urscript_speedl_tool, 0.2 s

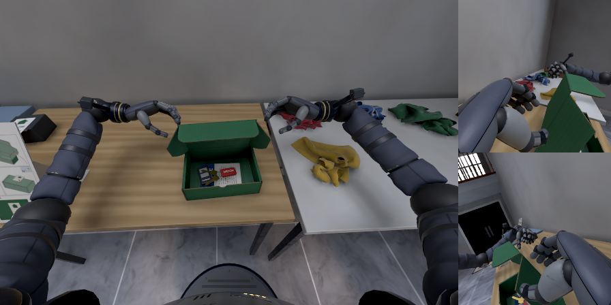R 139 311 394, -77 33 -55, -64 -37 67, 44, tips 15 16 125, 21 75 126, 4 75 126, -12 76 122, -28 79 109. L -188 342 409, 75 53 -40, -64 43 -63, 41, tips 15 -19 124, 21 -74 125, 4 -75 125, -13 -76 122, -28 -77 109. Base. Head 0 49. Camera 1303, 0 75 66, 100 0 0

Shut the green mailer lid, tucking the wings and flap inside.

speedl(in_tool([-0.022, 0.043, 0.087, -0.02, 0.30, -0.02]), a=5) # right
rq_move(157) # right
set_thumb([0.000, 0.025, 0.000]) # right
set_index([0.000, -0.019, -0.003]) # right
set_middle([0.000, -0.009, -0.003]) # right
set_ring([0.000, 0.000, 0.000]) # right
set_little([0.000, 0.000, 0.000]) # right
speedl(in_tool([0.081, 0.032, -0.021, 0.35, 0.49, -0.29]), a=5) # left
rq_move(146) # left
set_thumb([0.000, 0.000, 0.000]) # left
set_index([0.000, 0.000, 0.000]) # left
set_middle([0.000, 0.000, 0.000]) # left
set_ring([0.000, 0.000, 0.000]) # left
set_little([0.000, 0.000, 0.000]) # left
set_base([0.000, 0.000, 0.00])
set_head([0.00, 0.00])
